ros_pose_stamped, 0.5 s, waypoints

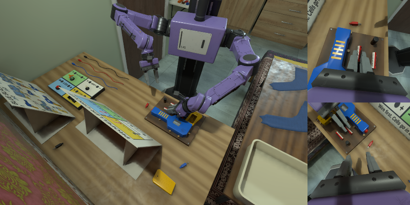R 511 -143 116, 39 34 -85, 66 -75 0, 44. L 601 -5 35, -17 -65 -74, -97 26 0, 13. Base. Camera 1100 77 707, -59 -21 -78, -35 94 1
right_pose: {position: {x: 0.5111, y: -0.1428, z: 0.1158}, orientation: {x: -0.901, y: -0.339, z: -0.252, w: 0.096}}
right_gripper: {position: 0.0440}
left_pose: {position: {x: 0.6010, y: -0.0053, z: 0.0345}, orientation: {x: 0.568, y: -0.741, z: 0.219, w: 0.283}}
left_gripper: {position: 0.0133}
base: {forward: 0.0000, left: 0.0000, turn_left: 0.000}

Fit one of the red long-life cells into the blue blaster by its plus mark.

right_pose: {position: {x: 0.5112, y: -0.1429, z: 0.1158}, orientation: {x: -0.901, y: -0.339, z: -0.252, w: 0.096}}
left_pose: {position: {x: 0.6010, y: -0.0044, z: 0.0789}, orientation: {x: 0.565, y: -0.744, z: 0.218, w: 0.283}}
left_gripper: {position: 0.0108}
base: {forward: -0.0010, left: 0.0000, turn_left: 0.000}
